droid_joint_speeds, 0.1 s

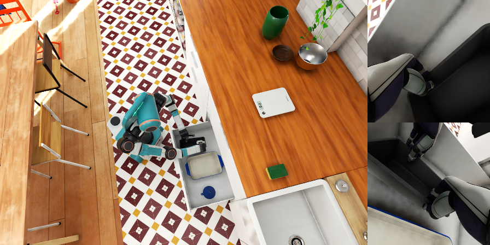R joints 73 -19 -88 27 79 -55 -88, 521 192 80, 19 -16 -97, -59 77 -24, 0, tips 15 40 122, 20 52 120, 4 52 123, -12 52 119, -28 63 107. L joints 12 30 -31 104 14 -82 160, 369 202 47, 28 -40 -88, 48 -73 48, 0, tips 15 -40 122, 20 -52 120, 4 -51 123, -13 -50 119, -28 -63 107. Torso joints 17. Camera 762 -306 2014, -24 31 -92, 85 52 -5

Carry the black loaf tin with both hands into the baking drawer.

[-0.02, -0.03, 0.01, -0.09, 0.01, 0.02, -0.07, 1.00, 0.000, 0.000, 0.000, 0.000, 0.000, 0.000, 0.000, 0.000, 0.000, 0.000, 0.000, 0.000, 0.000, 0.000, 0.000, 0.00, -0.02, 0.00, -0.06, -0.02, 0.05, -0.01, 1.00, 0.000, 0.000, 0.000, 0.000, 0.000, 0.000, 0.000, 0.000, 0.000, 0.000, 0.000, 0.000, 0.000, 0.000, 0.000, 0.000]
